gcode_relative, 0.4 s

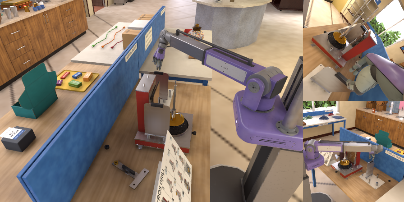R 643 -399 321, 17 0 -99, 0 100 0, 22, tips 16 29 122, 24 66 123, 6 66 123, -8 31 78, -18 32 71. Base. Camera 383 960 1021, 19 -79 -59, -97 -22 -1

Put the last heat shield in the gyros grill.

G91 G1 X2.3 Y-2.5 Z-26.4 A0.0 B0.1 C-0.5 S21.9
